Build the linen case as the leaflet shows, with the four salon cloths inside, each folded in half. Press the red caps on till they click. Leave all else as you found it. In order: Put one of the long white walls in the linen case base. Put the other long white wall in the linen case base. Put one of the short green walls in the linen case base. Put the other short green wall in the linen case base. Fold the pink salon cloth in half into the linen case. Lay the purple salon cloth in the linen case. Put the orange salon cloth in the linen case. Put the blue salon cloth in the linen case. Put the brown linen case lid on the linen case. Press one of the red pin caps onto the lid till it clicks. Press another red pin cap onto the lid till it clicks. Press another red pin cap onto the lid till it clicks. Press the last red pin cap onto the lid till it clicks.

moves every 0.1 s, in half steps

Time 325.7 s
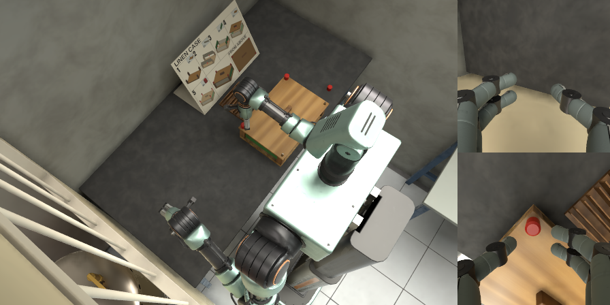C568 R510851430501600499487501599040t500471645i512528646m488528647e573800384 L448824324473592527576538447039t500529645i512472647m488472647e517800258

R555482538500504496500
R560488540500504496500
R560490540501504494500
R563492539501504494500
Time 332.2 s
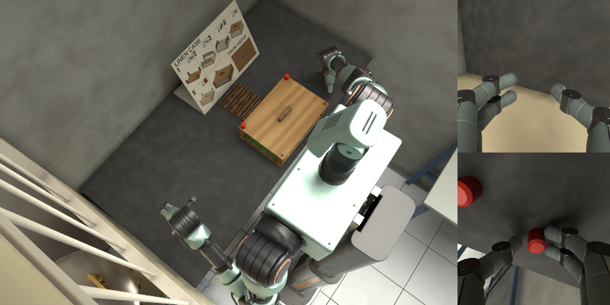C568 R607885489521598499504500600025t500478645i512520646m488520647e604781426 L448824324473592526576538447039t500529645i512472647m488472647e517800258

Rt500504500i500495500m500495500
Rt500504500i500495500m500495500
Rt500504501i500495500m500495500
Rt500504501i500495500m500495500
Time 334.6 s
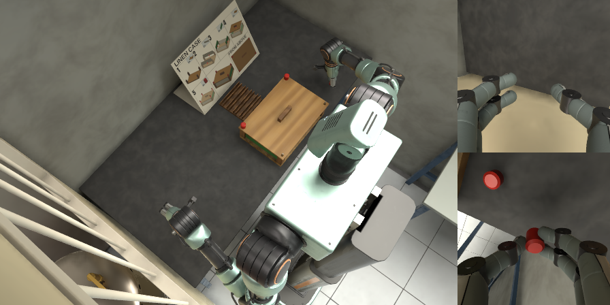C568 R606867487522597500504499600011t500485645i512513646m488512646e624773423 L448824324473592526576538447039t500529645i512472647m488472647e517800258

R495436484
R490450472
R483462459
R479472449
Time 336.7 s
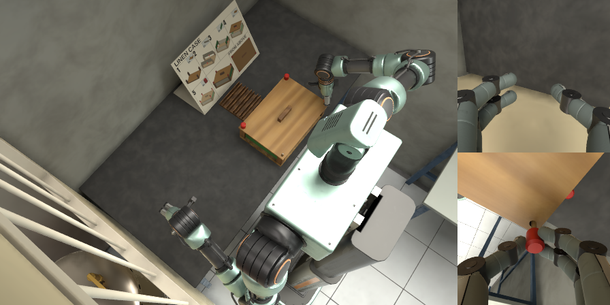C568 R594853456522597500504499600011t500485645i512513646m488512646e640753424 L448824324473592526576538447039t500529645i512472647m488472647e517800258

R501508498
R500510496502500501500
R500508496
R501508498
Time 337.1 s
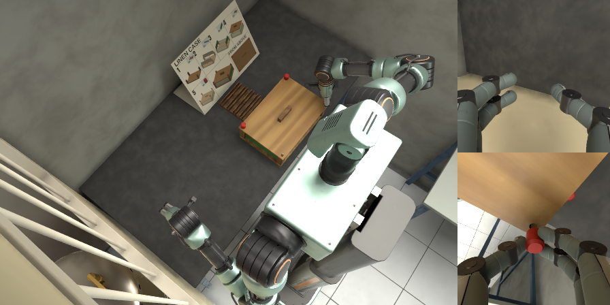C568 R594855456522598501504498600011t500485645i512513646m488512646e640756422 L448824324473592526576538447039t500529645i512472647m488472647e517800258

R501506498
R501506498
R501506498
R499508497
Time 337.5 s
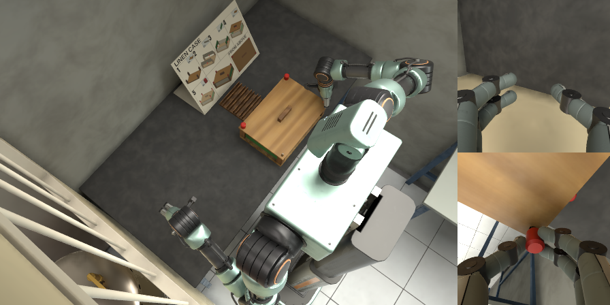C568 R594857456522598501504498600011t500485645i512513646m488512646e640759420 L448824324473592526576538447039t500529645i512472647m488472647e517800258

R499506497
R499506497
R501504498
R501504498
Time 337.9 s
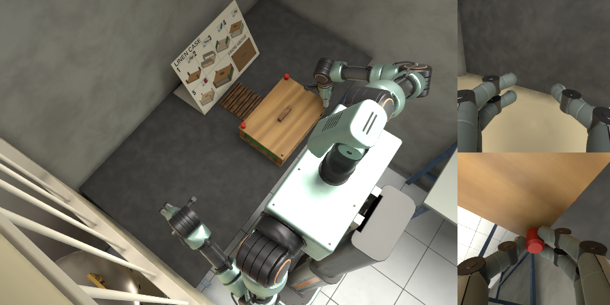C568 R594858456522598501504498600011t500485645i512513646m488512646e639762419 L448824324473592526576538447039t500529645i512472647m488472647e517800258

hold
hold
hold
hold
R501500498
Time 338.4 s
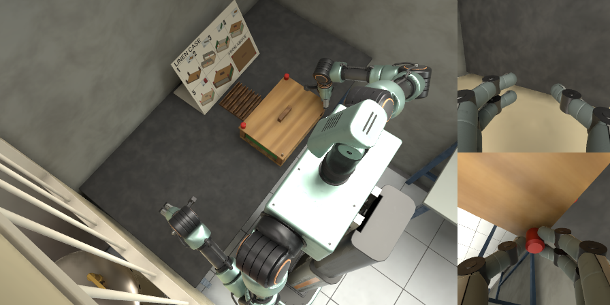C568 R594859456522598501504498600011t500485645i512513646m488512646e639762418 L448824324473592526576538447039t500529645i512472647m488472647e517800258

hold
R501502498
R501504498
R501506498
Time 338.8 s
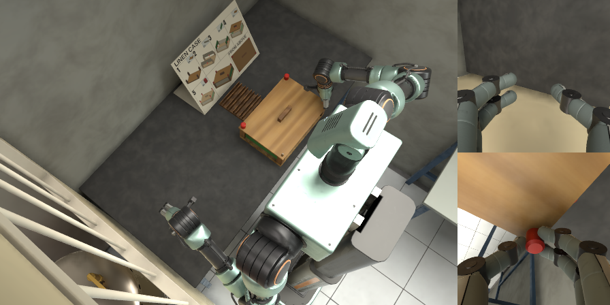C568 R594859456522598501504498600010t500485645i512513646m488512646e639763418 L448824324473592527576538447039t500529645i512472647m488472647e517800258

R501508498
R501508498
R501510498
R501512498
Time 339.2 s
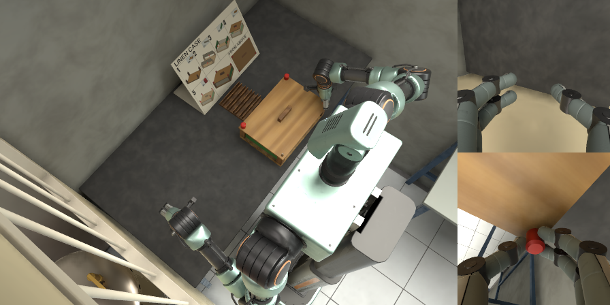C568 R594859456522598501504498600010t500485644i512513646m488512646e639763418 L448824324473592527576538447039t500529645i512472647m488472647e517800258

R501514498
hold
R503516499
hold
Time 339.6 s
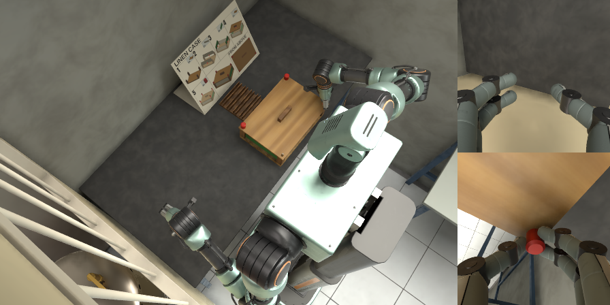C568 R594860456522597501503498600010t500485644i512513646m488512646e639764417 L448824323473592527576538447039t500529645i512472647m488472647e517800258

hold
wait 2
R501510498
R501506498
R501504498
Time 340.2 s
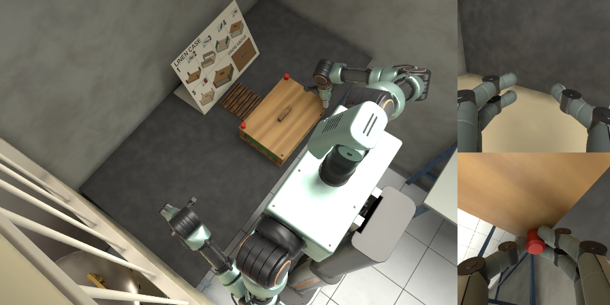C568 R594860456522598501504498600010t500485644i512513646m488513646e639764417 L448824324473592527576538447039t500529645i512472647m488472647e517800258

R501500498
R501496498
R500494500
R500494500
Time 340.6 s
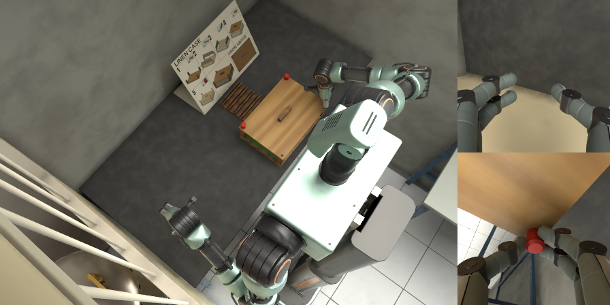C568 R594859456522598501504499600010t500485644i512513646m488512646e639763418 L448824324473592526576538447039t500529645i512472647m488472647e517800258

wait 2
Rt500513495i500490496m500490496
Rt500500499i500499500m500499500
Rt500499500i500502500m500501500
Rt500498500i500503500m500503500
Rt500498500i500504500m500504500
Rt500493500i500510500m500510500
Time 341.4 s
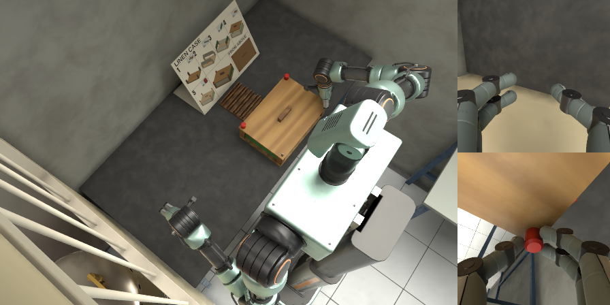C568 R594859456522598501504498600016t500481645i512515647m488515647e639762418 L448824324473592526576538447039t500529645i512472647m488472647e517800258

Rt500487500i500512500m500513500
Rt500490500
Rt500495500
hold
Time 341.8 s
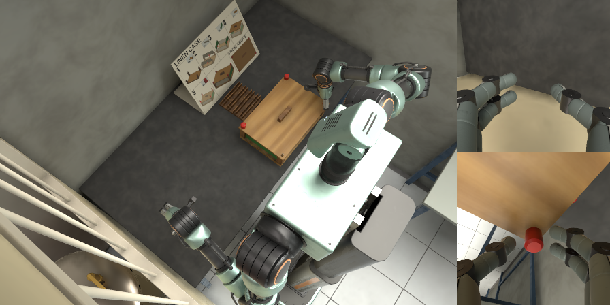C568 R594859456522598501504498600040t500470645i512527647m488527647e639762418 L448824324473592526576538447039t500529645i512472647m488472647e517800258

Rt500501500
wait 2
R499490497
R499482497
R500472500
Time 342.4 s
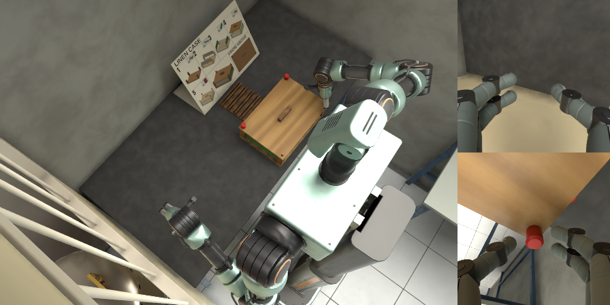C568 R594857456522598501504498600040t500471645i512528647m488528647e640760420 L448824324473592526576538447039t500529645i512472647m488472647e517800258

R499468502
R498472508499492502500
R499482515497482505500
R499490524495474509500
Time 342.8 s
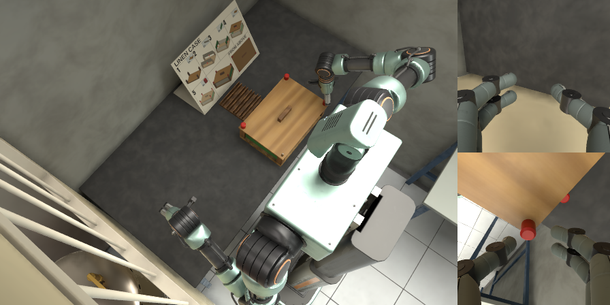C568 R594852458520598501498499600040t500471645i512528647m488528647e640751426 L448824324473592526576538447039t500529645i512472647m488472647e517800258

R499496529494468511500
R500498531494466512500
R500498531494466512500
R500498531495468513500
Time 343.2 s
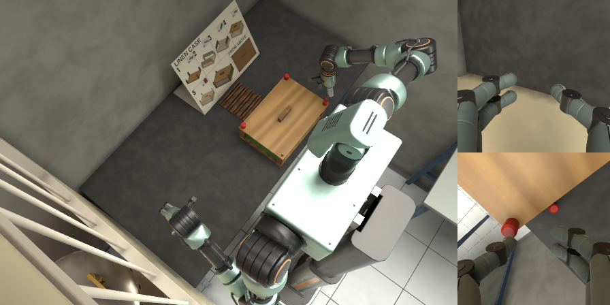C568 R593852465511599500472503596040t500471645i512528647m488528647e639746429 L448824324473592526576538447039t500529645i512472647m488472647e517800258

R498500530495466513500
R500500531494466512500
R498500530494466512500
R500504522494466511500
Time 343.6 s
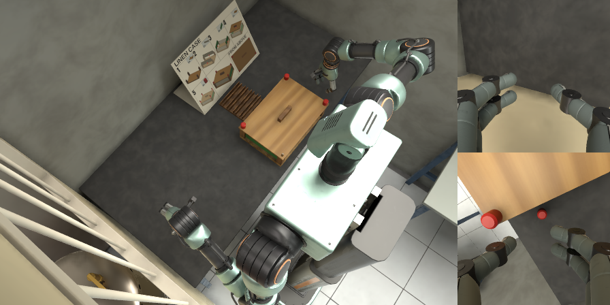C568 R592853472502600497450503587040t500471645i512528647m488528647e638747430 L448824324473592526576538447039t500529645i512472647m488472647e517800258

R502510514496466512500
R502514510495466513500
R503516508494466512500
R503516508494466511500
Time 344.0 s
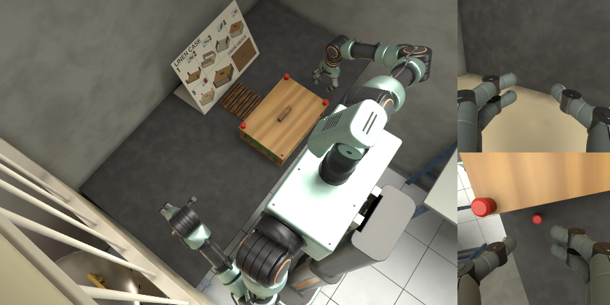C568 R593856475495600493431502572040t500471645i512528647m488528647e637753428 L448824324473592526576538447039t500529645i512472647m488472647e517800258

R501516507494468511500
R500524504498476508500
R498536499499486506500
R499542497
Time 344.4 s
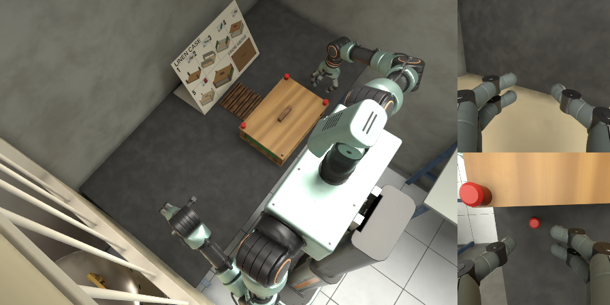C568 R592861476491599490421499562040t500471645i512528647m488528647e634761425 L448824324473592526576538447039t500529645i512472647m488472647e517800258

R498544495
R498544495501500498500
R498544495
R499536497
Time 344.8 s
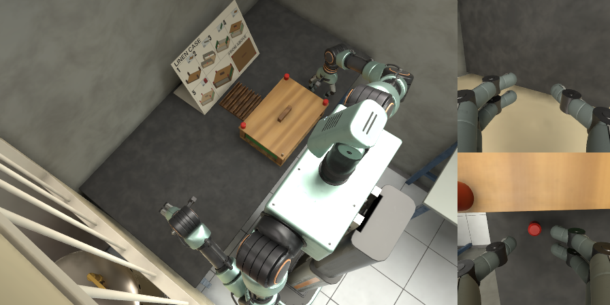C568 R592872475491599489421500561040t500471645i512528647m488528647e628771421 L448824324473592526576538447039t500529645i512472647m488472647e517800258

R500526496
hold
R499502497
hold
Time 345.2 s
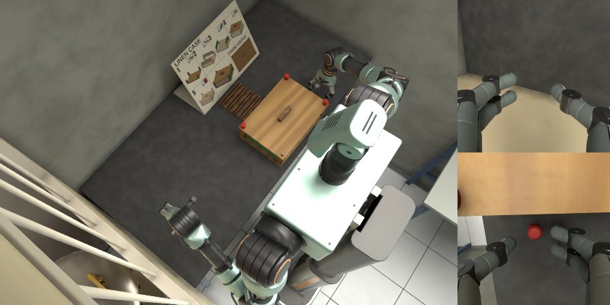C568 R592875475491599490421499561040t500471645i512528647m488528647e626774420 L448824324473592526576538447039t500529645i512472647m488472647e517800258

hold
R502502496
R502508496
R499514497
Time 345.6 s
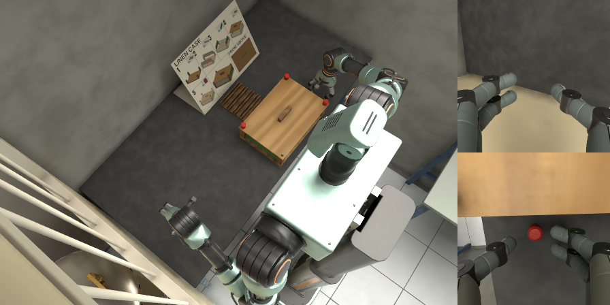C568 R592876475491599490421500561040t500471645i512528647m488528647e625775420 L448824324473592526576538447039t500529645i512472647m488472647e517800258

R499520497
R499522497
R500522496
R500522496500498500500
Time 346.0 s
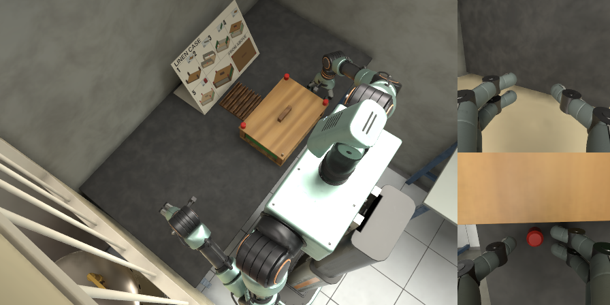C568 R592881475491599490421500561040t500471645i512528647m488528647e621778419 L448824324473592526576538447039t500529645i512472647m488472647e517800258

R500522496
R499518497
R500512496
R499504497500500500500
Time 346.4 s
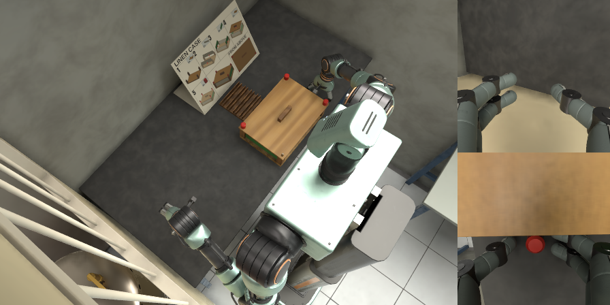C568 R591885474491599489420500561040t500471645i512528647m488528647e617781419 L448824324473592526576538447039t500529645i512472647m488472647e517800258

hold
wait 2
Rt500505500i500495500m500494500
hold
Ri500495500
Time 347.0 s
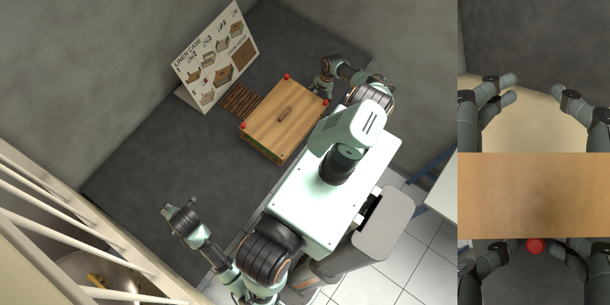C568 R591885474491599489420500561033t500474645i512525647m488525647e616781419 L448824324473592526576538447039t500529645i512472647m488472647e517800258

Rt500504500i500495500m500494500
Rt500504500i500495500m500494500
Rt500504500i500495500m500494500
Rt500504500i500495500m500494500
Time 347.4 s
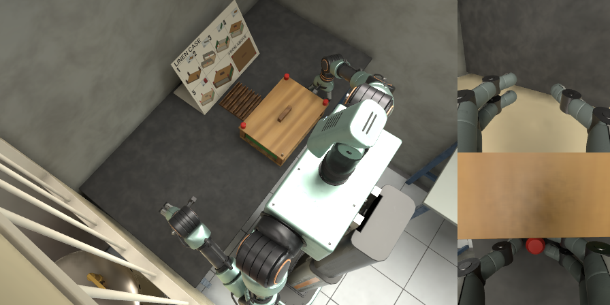C568 R591885474491599489420500561023t500479645i512519647m488518647e616781419 L448824324473592526576538447039t500529645i512472647m488472647e517800258

Rt500504500i500495500m500494500
Rt500504500i500495500m500494500
Rt500502500i500495500m500497499
Rt500499500i500495500m500499499
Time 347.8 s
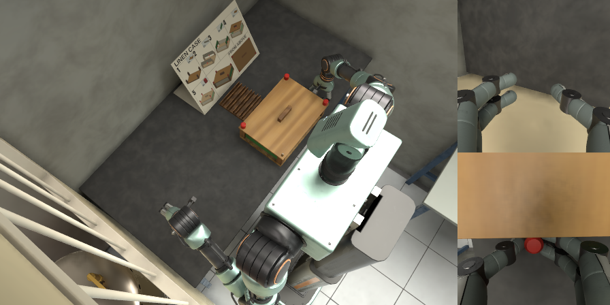C568 R591885474491599489420500561015t500481646i512514647m488514647e616781419 L448824324473592526576538447039t500529645i512472647m488472647e517800258

Ri500495500
Rt500506498i500497498m500494498
Rt500517494i500491496m500488496
Rt500521491i500488494m500484494
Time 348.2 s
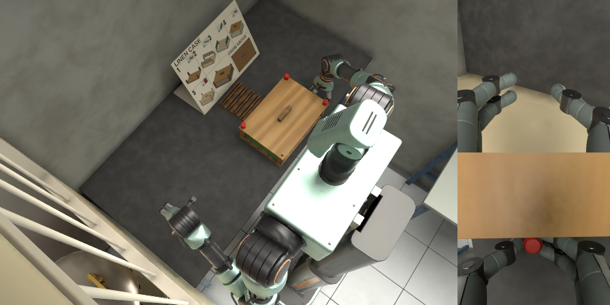C568 R591885474491599489420500561013t500482645i512512646m488513646e616781419 L448824324473592526576538447039t500529645i512472647m488472647e517800258

Ri500487494
Rt500518492m500484493
Ri500486494m500483493
hold
hold
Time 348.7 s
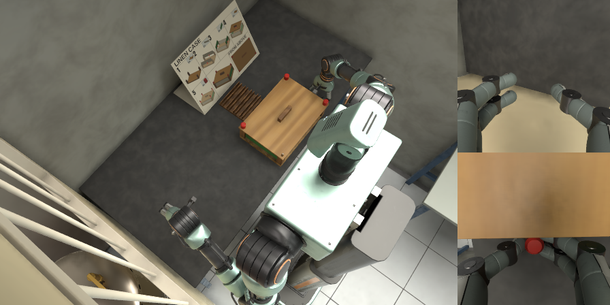C568 R591885474491599489420500561011t500484645i512511646m488513647e616781419 L448824324473592526576538447039t500529645i512472647m488472647e517800258

R501490498
R501482498
R503472499
R503462499
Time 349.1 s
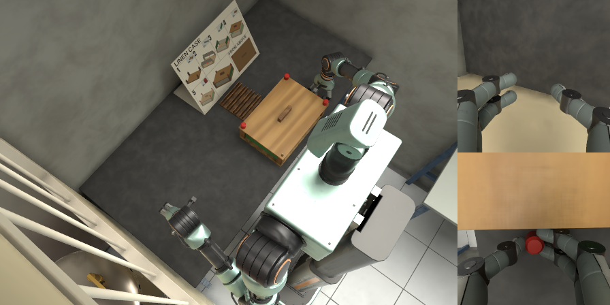C568 R592881475491599489420500561011t500484645i512511646m488513647e619780419 L448824324473592526576538447039t500529645i512472647m488472647e517800258

R503448499
R500438500
R500432500
R500432500
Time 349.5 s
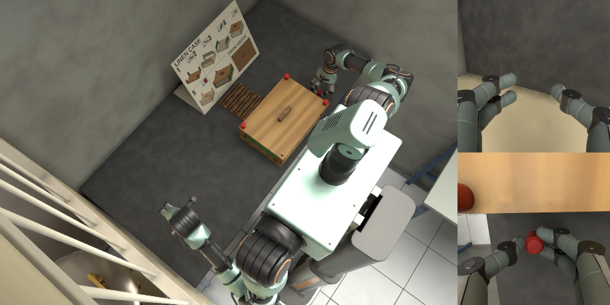C568 R592869475492599489420500560011t500484645i512511646m488513647e628771421 L448824324473592526576538447039t500529645i512472647m488472647e517800258

R501432498
R499432497
R492442489
R482454479
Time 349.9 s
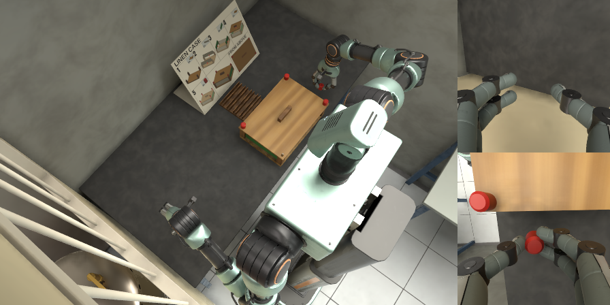C568 R591857474492599489420500561011t500484645i512511646m488513647e636757426 L448824324473592526576538447039t500529645i512472647m488472647e517800258

R470466466
R463474458
R461482453
R465486450
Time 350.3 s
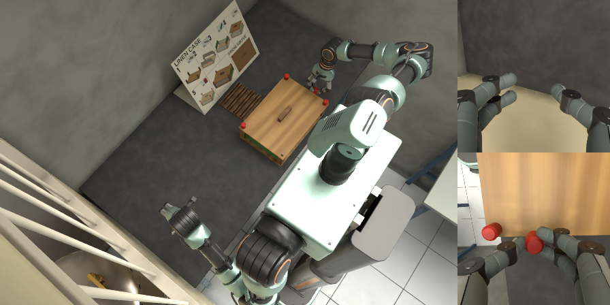C568 R583852466492599489420500561011t500484645i512511646m488513647e638750429 L448824324473592526576538447039t500529645i512472647m488472647e517800258

R468490449
R469492448
R468494445
R469494448
